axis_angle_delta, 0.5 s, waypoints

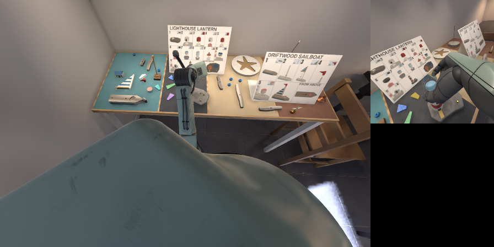R 473 529 225, 15 68 -72, 97 -23 -1, 36, tips 20 18 149, 19 94 150, 8 52 89, -13 48 80. Base. Head 53 63. Camera 68 51 788, 28 37 -89, 80 -60 0

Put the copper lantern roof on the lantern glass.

position: -0.7 -5.6 4.7; rotation: -0.11 -0.80 0.59 0.3; gripper: 2.9; thumb: -0.1 0.6 0.0; index: 0.0 -0.6 0.0; middle: 0.0 0.0 0.0
base: 0.0 0.0 0.0
